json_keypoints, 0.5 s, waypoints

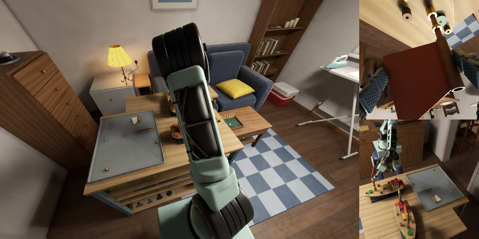R 471 -212 1064, -30 -49 -82, 86 -50 -1, 113. Base. Head -16 45. Camera -2 113 1533, 68 -19 -71, -27 -96 0
{"arm": {"points": [507.0, -153.3, 1162.3, 413.7, -178.5, 1064.8, 529.1, -245.5, 1063.0]}, "base": [0.0, 0.0, 0.000], "head": [-0.277, 0.785]}

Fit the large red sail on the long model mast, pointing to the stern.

{"arm": {"points": [506.9, -153.1, 1133.7, 418.1, -180.9, 1035.9, 525.3, -242.9, 1034.5]}, "base": [-0.5, 0.1, 0.000], "head": [-0.269, 0.780]}
